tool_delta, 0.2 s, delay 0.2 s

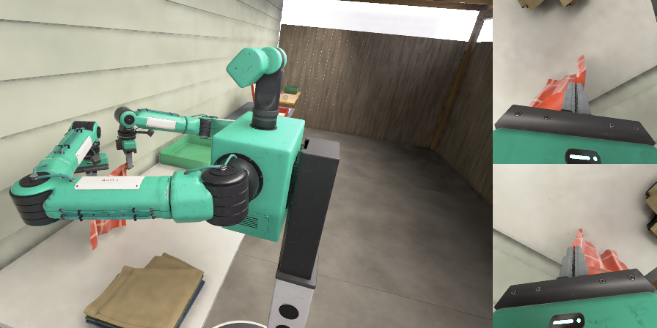R -444 541 1117, 0 100 1, 49 1 -87, 2. L -498 545 915, 1 100 0, -87 1 -49, 2. Base. Camera 845, 4 40 92, 100 -10 0

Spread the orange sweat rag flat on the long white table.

R508493495500500500503 L503503495500500500503 B500500500
